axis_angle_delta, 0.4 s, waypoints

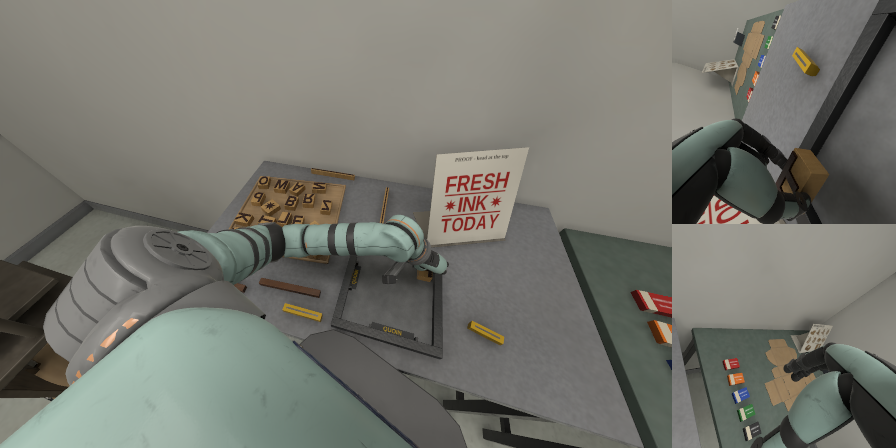R 399 -305 1460, 0 0 -100, 77 -64 0, 81, tips 13 -10 103, 18 89 104, 3 90 105. L 419 20 940, 32 12 -94, -33 94 0, 16, tips 13 -20 104, 12 -60 105, 5 -37 53. Base. Head 35 50. Camera 73 43 1472, 49 37 -78, 58 -81 -2

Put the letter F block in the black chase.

right position: 0.0 0.0 0.0
left position: 0.0 0.0 -0.3; rotation: -0.23 0.11 -0.97 0.3; gripper: 0.1; thumb: 0.1 -1.6 -0.4; index: 0.3 1.5 -0.4; middle: 0.0 0.0 0.1
base: 0.0 0.0 0.0
head: -0.1 -0.1
